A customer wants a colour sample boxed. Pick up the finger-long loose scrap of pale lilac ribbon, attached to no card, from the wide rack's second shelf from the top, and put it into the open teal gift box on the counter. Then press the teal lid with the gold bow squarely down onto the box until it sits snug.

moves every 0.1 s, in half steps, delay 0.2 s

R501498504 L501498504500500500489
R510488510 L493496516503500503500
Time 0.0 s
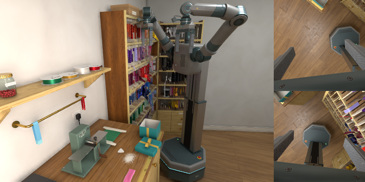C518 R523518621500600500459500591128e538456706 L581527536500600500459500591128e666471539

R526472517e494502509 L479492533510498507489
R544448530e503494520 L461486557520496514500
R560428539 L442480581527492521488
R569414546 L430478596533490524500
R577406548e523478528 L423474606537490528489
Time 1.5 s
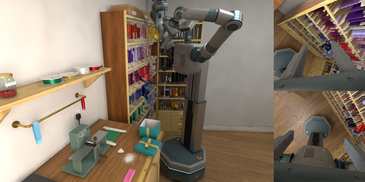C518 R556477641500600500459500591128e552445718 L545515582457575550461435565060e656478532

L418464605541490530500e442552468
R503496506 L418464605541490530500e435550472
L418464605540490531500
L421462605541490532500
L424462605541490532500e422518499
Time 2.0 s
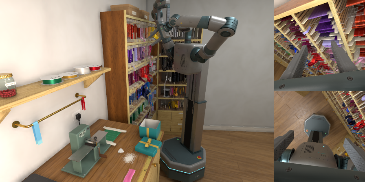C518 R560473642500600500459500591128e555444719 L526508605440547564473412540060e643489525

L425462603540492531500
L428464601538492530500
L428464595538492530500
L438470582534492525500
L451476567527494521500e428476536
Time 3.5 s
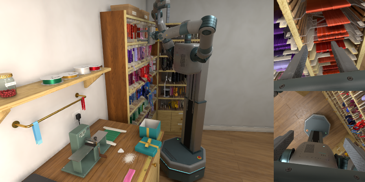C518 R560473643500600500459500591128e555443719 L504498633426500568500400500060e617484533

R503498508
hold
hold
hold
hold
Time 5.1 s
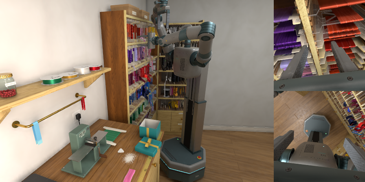C518 R560485643500600500459500591128e555455720 L504510633426500567500400501060e617494534

R503552506e497556497 L501552504e496558499
R503554506e497556497 L503552503e496560499
R503552506e497558497 L501550504e496560499
R501554504e497558497 L501554504e496562499
R501552504e497558497 L501552504e496560499
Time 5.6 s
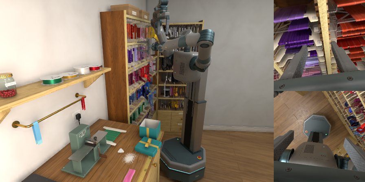C518 R560497643500600500459500591128e554466720 L504522633426500567500400501060e617506533

R501552504e499558496 L501552504e496560499
R503554503e497558497 L503554503e496560499
R503554503e497558497 L504554504e496560499
R503556503e494558497 L504556504e496560499
R501554504e497558497 L501554504e496560499
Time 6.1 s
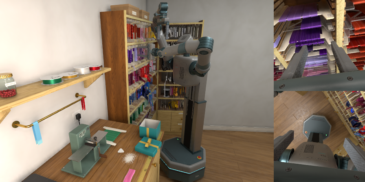C518 R560508643500600500459500591128e555477720 L504533633426500567500400500060e617517533

R501556504e497558497 L501554504e496562499
R501556504e497558497 L501556504e496562499
R501556504e496558499 L501556504e496562499
R501554504e496558499 L501554504e496560499
R501554504e497558497 L501552504e496560499
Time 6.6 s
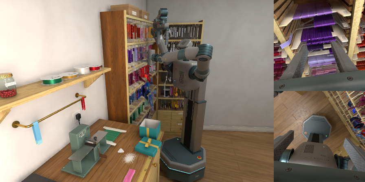C518 R560519643500600500459500591128e554488720 L504544634426500567500400501060e617528533

R503554503e497558497 L501554504e496560499
R503554503e497558497 L503554503e496560499
R503552503e499556496 L503552503e497560497
R501552504e497556497 L503552503e496560499
R501552504e497556497 L501552504e496560499
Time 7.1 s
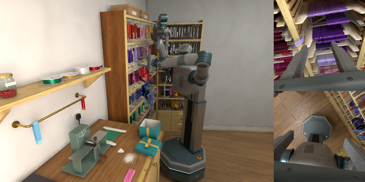C518 R560530643500600500459500591128e554499720 L504555634426500567500400501060e617539533

R501550504e499556496 L501550504e497558500
R500542503e501556493 L501542504e499556501
R500532503e503546492 L501530504e500546500
R503520503e500530494 L503518503e499532499
L503508503e497518500
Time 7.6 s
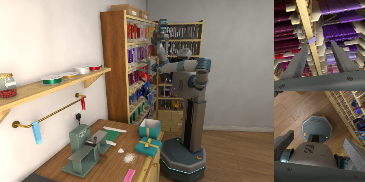C518 R560541643500600500459500591128e555510720 L504566634426500567500400500060e617550533

Le496508499
hold
hold
hold
hold
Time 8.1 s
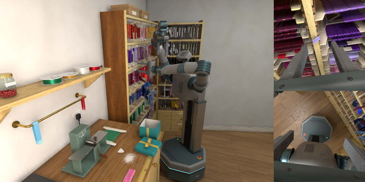C518 R560543643500600500459500591128e555514719 L504568634426500567500400500060e617554534

L489498514
L476498524
L463498534501498499500
L458498537
L458498537
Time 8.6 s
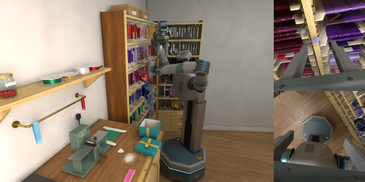C518 R560543643500600500459500591128e555514719 L502568635426500568500400501060e615553535

L463498531
L477498523
hold
hold
L503498503501500501460
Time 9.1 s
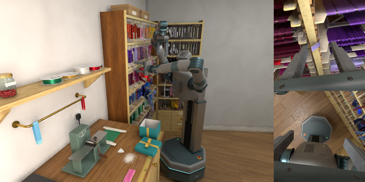C518 R560543643500600500459500591128e555514719 L494568641426500567499400500060e607549542

L501500501500500500460
L501500501500500500460
L500500503500500500481
hold
L503498503
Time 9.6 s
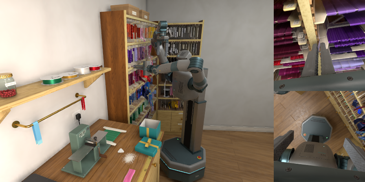C518 R560543643500600500459500591128e555514719 L494568641426500567500400500001e607549542

hold
L503498503
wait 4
L503498500
hold
hold
hold
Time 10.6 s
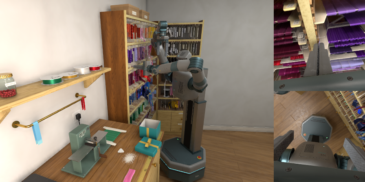C518 R560543643500600500459500591128e555514719 L494568641426500567500400499001e607549542

hold
L523496491
L545496474
L566502450494502497500
L572514431484506493500
L561534414475510486500
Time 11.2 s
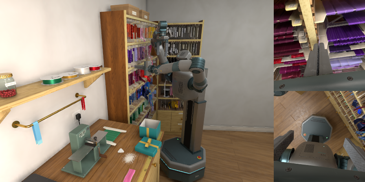C518 R560543644500600500459500591128e555514719 L498568639426500567500400499001e609550540

L544556402465514482500e544624414
L529570394460516480500e527628425
L522576390458518477500
L524578391458518477500
L527576394456518476500
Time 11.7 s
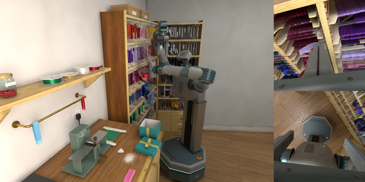C518 R560543643500600500459500591128e555514719 L508578618433523570489403522001e623570523

L527576394456516476500e514506494
L527576394456516476500e508488503
L525576390456516476500e503484506
L525574387456518476500e493488507
L525574387455516475500e483488509
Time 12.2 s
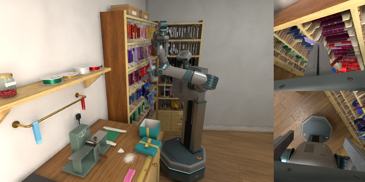C518 R560543643500600500459500591128e555514719 L512592598445550567480415548001e625574520

L524574385455516475500
L525572387453516476500
L525572387455516477500
L525572384455516477500
L524570383453516476500
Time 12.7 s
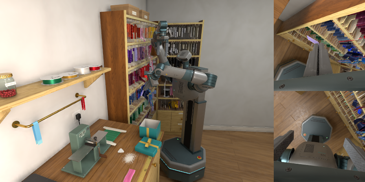C518 R560543643500600500459500591128e555514719 L517607574463576553476436573001e624572521

L524570383453516476500e466472523
L524568383453516476500
L524568380453516476500
L524566380455516477500
L524562383455516477500
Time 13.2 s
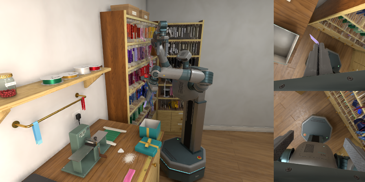C518 R560543643500600500459500591128e555514719 L521622550481593531478465591001e619569524

L522558390459514479500
L518548408465512482500
L513536431472510486500
L508520458
hold
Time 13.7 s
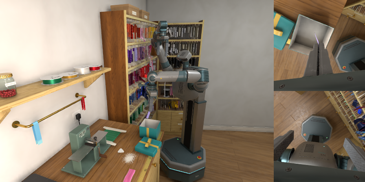C518 R560543643500600500459500591128e555514719 L525635527498600505485495599001e612568528

L503502494496502499500
hold
L500498503
hold
hold
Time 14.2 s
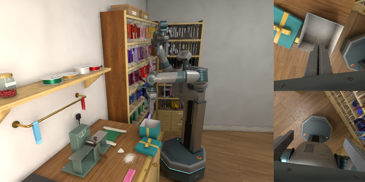C518 R560543643500600500459500591128e555514719 L526636524500600500487500599001e611568528

hold
L501496504
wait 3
L501518504
L501544504
L501574504
L500594503e494546483
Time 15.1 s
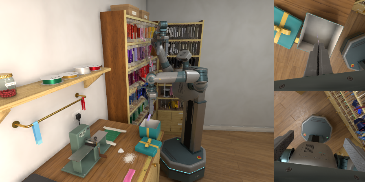C518 R560543643500600500459500591128e555514719 L526637524500600500487500599001e611568528

L501606501e493552482
L501610501
L503610503499498501500e486536492
L501604504e480528497
L501588504e482524499
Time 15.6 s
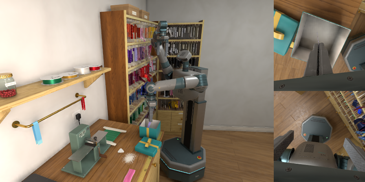C518 R560543643500600500459500591128e555514719 L526657524500600500487500599001e610577524

L501568504499500501518
L500542503
L501520501
hold
hold
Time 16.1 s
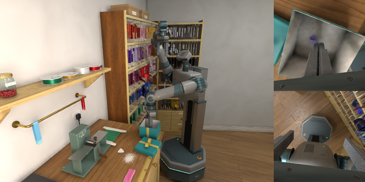C518 R560543643500600500459500591128e555514719 L526672524500600500486500599001e608580524

hold
hold
hold
hold
hold
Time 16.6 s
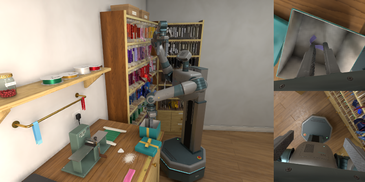C518 R560543643500600500459500591128e555514719 L526673524500600499486500599019e608581524

hold
L501496501
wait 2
L501474501
L501448501
L500410503
L501384504
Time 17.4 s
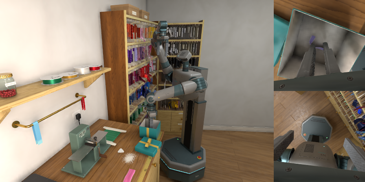C518 R560543643500600500459500591128e555514719 L526671524500600499486500599019e608579524

L501368499500496500500
L500366492500492500500
L497390475497480503500
L493422459496466504508
L491458446494458506500
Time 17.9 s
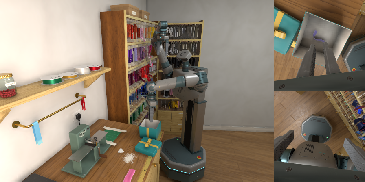C518 R560543643500600500459500591128e555514719 L526649523499600499484500599019e611571526

L490482439493452507506
L490492436493452507500
L490496436493452510507
L490496436494452509500
L491498438494452509507
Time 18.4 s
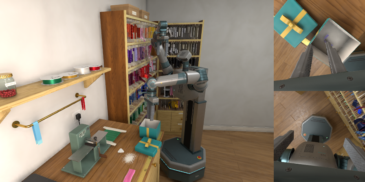C518 R560543643500600500459500591128e555514719 L523642510495600495452502588041e611567528

L489498438493452507500
L491498438492452509500
L491498438492452509500
L491496438492452509500
L490502439493452507500
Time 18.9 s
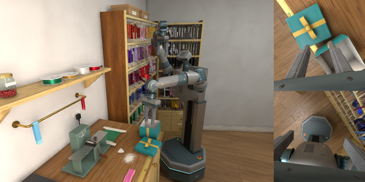C518 R560543643500600500459500591128e555514719 L521642498493599489428502570048e608568529

L491512441493454507500
L494538452493460507500
L497566463494468506500
L500584480496478504500e489548486
L501590493e491548486
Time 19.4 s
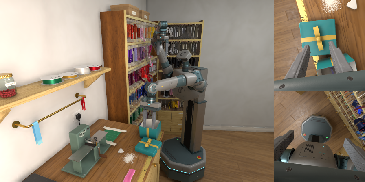C518 R560543643500600500459500591128e555514719 L519647486493598482409501542048e603572529

L503580503
L504566507
L504542507
L503520506
hold
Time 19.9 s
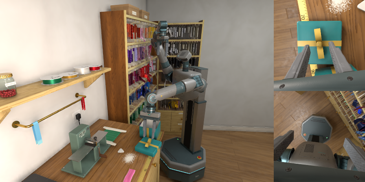C518 R560543643500600500459500591128e555514719 L519662484493598481407500537048e603578527

hold
hold
L500516500
L499532496
L499546493e482528501
L499546493499500501500e477516506
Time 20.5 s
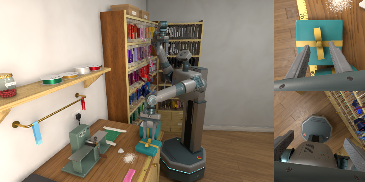C518 R560543643500600500459500591128e555514719 L519664485492598481407500537048e603579527

L499532496
hold
hold
L500498503500500500494
L500496503
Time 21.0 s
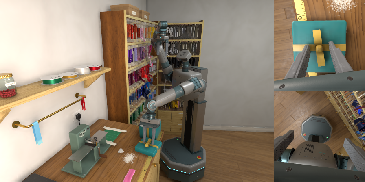C518 R560543643500600500459500591128e555514719 L519673483492598480407500537048e601582527

L500496503500500500494
hold
L503496503500500500494
hold
L503498503500500500494
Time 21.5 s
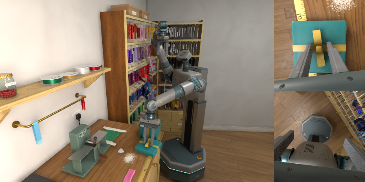C518 R560543643500600500459500591128e555514719 L519673483492598481407500537038e600582527

hold
L500498503500500500494
hold
L500496503500500500494
hold
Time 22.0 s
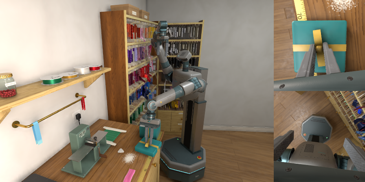C518 R560543643500600500459500591128e555514719 L519673483492598481407500537020e600582527

hold
hold
L503496503499500501494
L503492503
L503472503
L501446504500500500500
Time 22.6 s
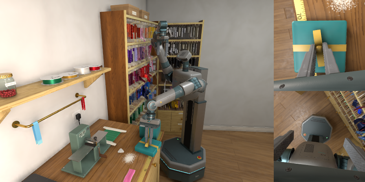C518 R560543643500600500459500591128e555514719 L519673483492598481407500537017e600582527

L501412504
L501386504
L503368506
L503364508500502500500
L506392520499514499500
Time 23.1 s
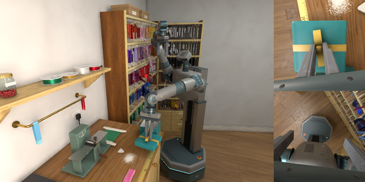C518 R560543643500600500459500591128e555514719 L519656483492598481407499537017e602575529

L507430533497530500500
L509468545497542500500
L509486548497546500500
L507494552499548501500
L507498552499548501500
